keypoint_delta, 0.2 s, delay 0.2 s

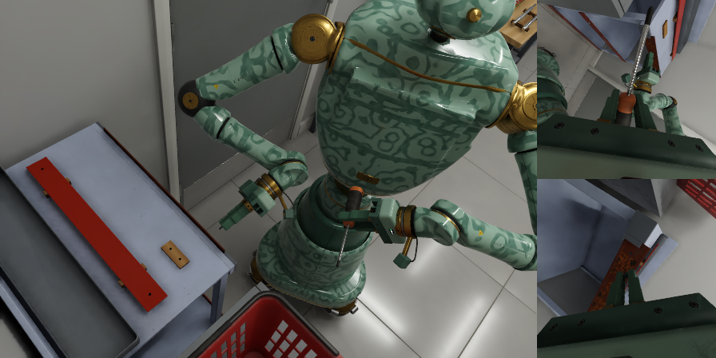R 27 903 494, -72 37 -58, 23 -66 -71, 8. L 295 802 466, -75 60 29, -59 -80 12, 26. Base. Camera 1838, 12 81 57, 99 -14 0

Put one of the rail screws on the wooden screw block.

R479437479536568540504576560 L500500500516520497485479503 B500500500
